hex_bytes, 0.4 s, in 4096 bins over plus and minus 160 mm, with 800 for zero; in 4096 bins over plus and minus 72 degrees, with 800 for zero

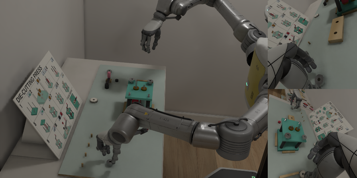R 123 726 1614, -1 100 0, -70 0 -71, 30, tips 15 28 134, 25 74 135, 6 74 135, -11 44 71. L -42 907 1015, 0 100 0, 57 0 -82, 39, tips 14 -23 134, 25 -79 135, 7 -78 135, -11 -43 71. Base. Camera 958, 3 51 86, 100 -5 0

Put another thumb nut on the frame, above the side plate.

7FD807803800800800B538008008008008008008008008008008008007FE7F7911800800800BC681679C80080084E800800863800800800800800800800
